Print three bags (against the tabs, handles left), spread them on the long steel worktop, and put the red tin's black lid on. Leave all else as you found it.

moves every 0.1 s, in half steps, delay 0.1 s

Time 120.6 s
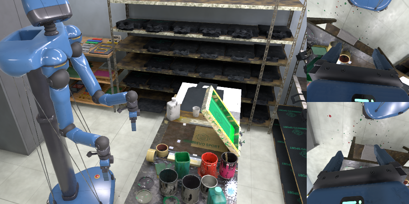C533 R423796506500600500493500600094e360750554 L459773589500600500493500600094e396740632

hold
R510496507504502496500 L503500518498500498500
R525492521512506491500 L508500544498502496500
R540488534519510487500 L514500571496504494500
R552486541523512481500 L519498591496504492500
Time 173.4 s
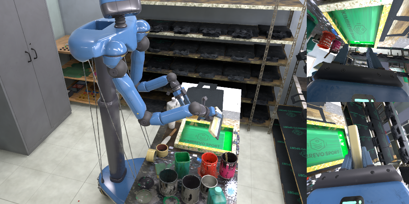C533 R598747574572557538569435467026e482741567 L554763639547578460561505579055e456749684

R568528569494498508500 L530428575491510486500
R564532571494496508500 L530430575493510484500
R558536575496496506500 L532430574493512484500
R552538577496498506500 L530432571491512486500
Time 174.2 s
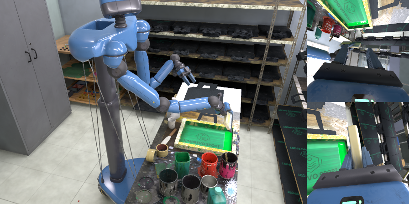C533 R625763606564567538577442474026e508722579 L566735668553562442573500568055e478750681

R513510521498500502500
R502500504
hold
hold
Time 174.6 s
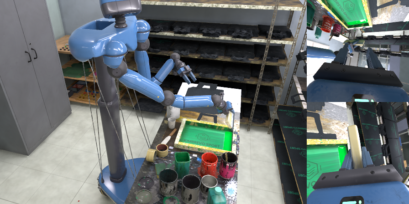C533 R629766613562569537578442475026e514715583 L567734669553562442574500568055e479750681

L498500502
hold
hold
hold
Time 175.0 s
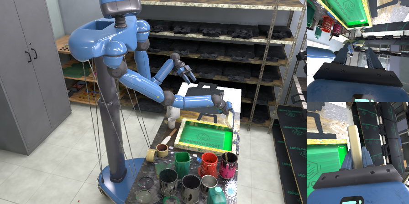C533 R629766612562569537578442475026e513715583 L567734669553562442573500568055e479750681

hold
hold
hold
R498496500
hold
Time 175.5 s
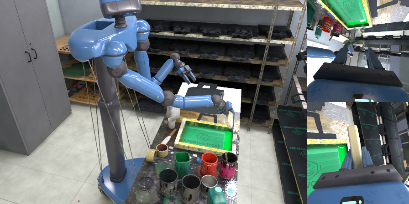C533 R629766612562569537578442475026e513715583 L566734669553562442573500568055e479750681

hold
hold
R500500498 L500502500
R500508498e500510500 L500510500e500512500
R500520500e500524500 L498522500e500524500
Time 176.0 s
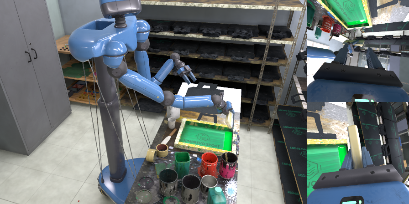C533 R629766612562569537578442475026e513715583 L567734669553562442573500568055e479750681

R498534500e500536500 L498532500e500536500
R500542500e500538500 L500542500e496540498
R500550500e502538500 L500550500e492542496
R500544500e502540500 L500546500e496540498
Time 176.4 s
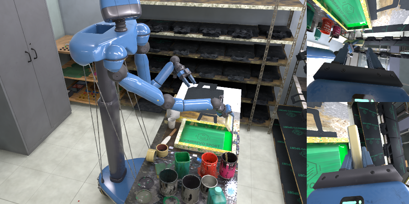C533 R629774612562569537578443475026e513722583 L567742669553562442573500568055e479757681

R498536500e500542500 L498538500e500540500
R498536500e500542500 L498536500e500540500
R498538500e500540500 L498538500e500540500
R500538500e500538500 L500540500e498540500
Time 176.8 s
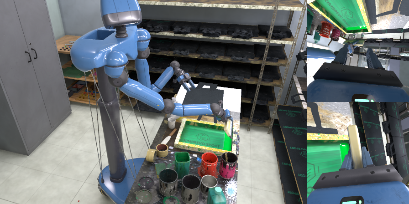C533 R629784612562569537578443475026e514731583 L566752669553562442573500568055e478766681

R500536500e500540500 L500538500e500540500
R500536500e500540500 L500536500e502540500
R498538500e500540500 L498536500e500540500
R498536500e500540500 L498538500e500540500
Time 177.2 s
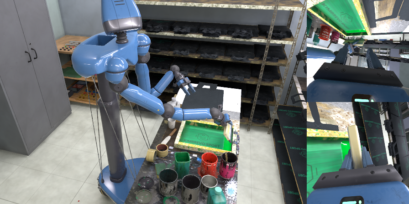C533 R629793612562569537578442475026e514740583 L567761669553562442573500568055e478775681

R498538500e500540500 L498540500e498540500
R500538498e500540500 L500540500e500540500
R500536498e500540500 L500538500e500540500
R500536500e500540500 L500536500e500540500
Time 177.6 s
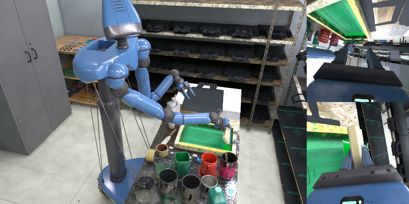C533 R629802612562569537578442475026e514749583 L567770669553562442573500568055e478784680

R498534500e500540500 L498534500e502540502
R498524500e498542500 L498526500e508538504
R500514500e498530500 L500514500e508528504
R500504500
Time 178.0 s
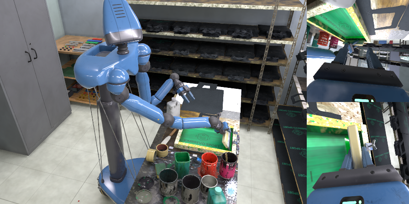C533 R629809612562569537578442475026e513758583 L567777669553562442573500568055e479793681

hold
hold
hold
L498502500
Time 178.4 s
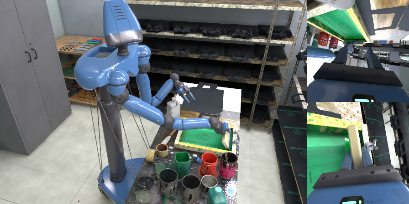C533 R629810612562569537578442475026e513759583 L567778669553562442573500568055e480794681

R498504500
R498514500
R500522500
R500524500
